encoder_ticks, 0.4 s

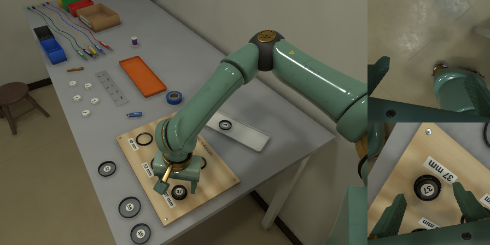R joints 108 40 -111 111 112 -85 171, 480 -177 47, 1 0 -100, 97 23 1, 69. L joints 73 67 -63 105 117 -114 73, 483 377 71, 0 0 -100, 0 -100 0, 110. Torso joints 233. Camera 319 141 658, 28 -64 -72, -92 -39 -2
3280,2508,782,3307,3318,1078,3997,69,2882,2813,1334,3248,3377,756,2875,110,233

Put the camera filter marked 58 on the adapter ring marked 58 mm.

3248,2394,879,3127,3401,982,3461,69,2883,2813,1334,3248,3378,755,2877,110,232
